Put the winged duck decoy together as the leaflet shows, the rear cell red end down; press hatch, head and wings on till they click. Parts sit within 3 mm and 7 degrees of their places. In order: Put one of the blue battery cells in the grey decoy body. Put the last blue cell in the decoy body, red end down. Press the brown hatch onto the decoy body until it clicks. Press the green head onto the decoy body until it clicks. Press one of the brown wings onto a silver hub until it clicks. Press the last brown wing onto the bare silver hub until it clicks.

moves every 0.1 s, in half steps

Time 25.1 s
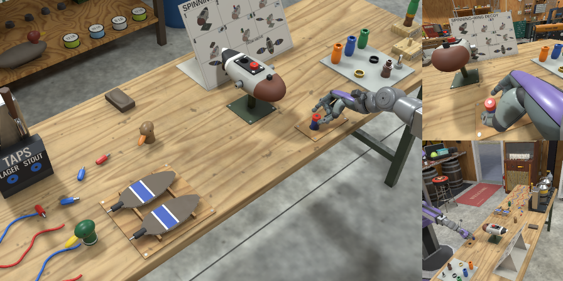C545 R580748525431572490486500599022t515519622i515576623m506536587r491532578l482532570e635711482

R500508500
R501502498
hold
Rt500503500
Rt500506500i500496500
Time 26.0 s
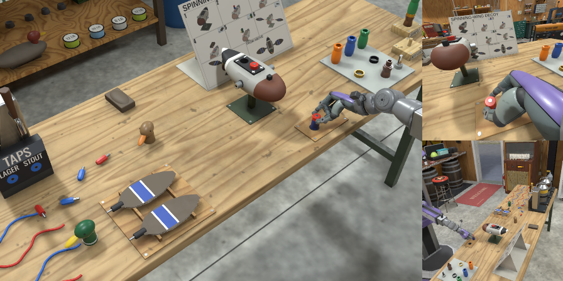C545 R580749525431572490486500599007t515530622i515567623m506536587r491532578l482532570e634712481

Rt501504498i501495499m500499499r500499498l500499500
Rt501512496i502488498m500498496r500499496l501499497
Rt502518494i503484496
Ri502485496m500498496r500499496l502500496
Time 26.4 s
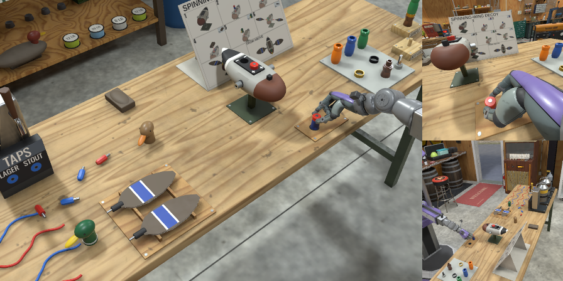C545 R580749525431572490486500599005t515530622i516566623m506535584r491531576l482531567e634712481

Rt502517494i502483496m500498496r500499496l502500496
Rm501498496r500499496
Rm501499496r500499496l501499496
R503494500m500499496r500499496l500499496
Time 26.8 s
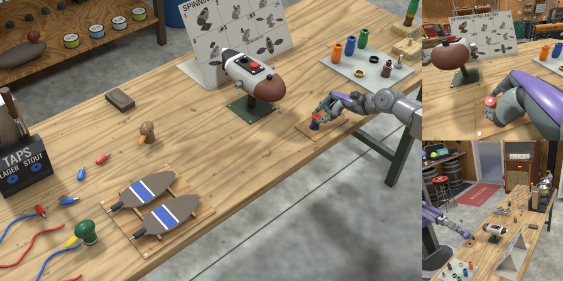C545 R580749525431572490486500599004t515531621i516566623m507533579r492530572l484531563e634712481

R503472500m500499496r500499496
R502448501504500498500m500499496r500499496l500500497
R498448503516500492500m500499496r500499496
R494462505528500486500
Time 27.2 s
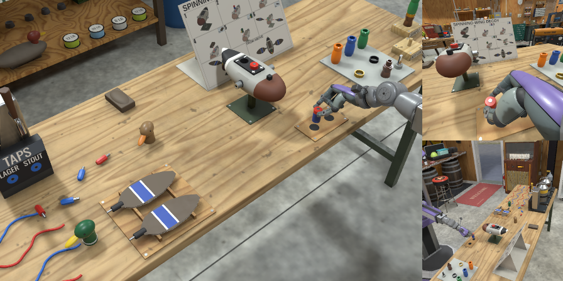C545 R580742525433574494486496599003t515531621i516566623m507532575r492529568l483530559e634706480

R491478506533500482500m500500497r500500496l501501498
R492484507536498479500
R495490506534496478500
R500492507531496476500m500501498r500501498
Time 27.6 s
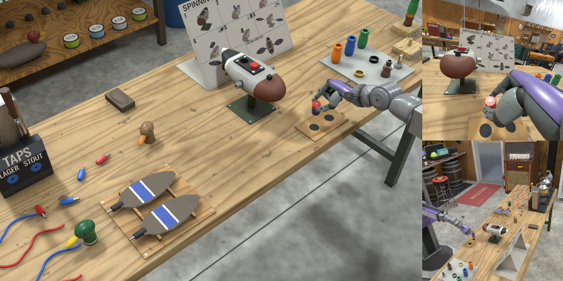C545 R578739527445583512482474595003t515531621i516566623m507532572r492528565l483531556e629704476

R500496507528496476500
R501496506526496475500
R501498506526496472500
R499498504523496470500
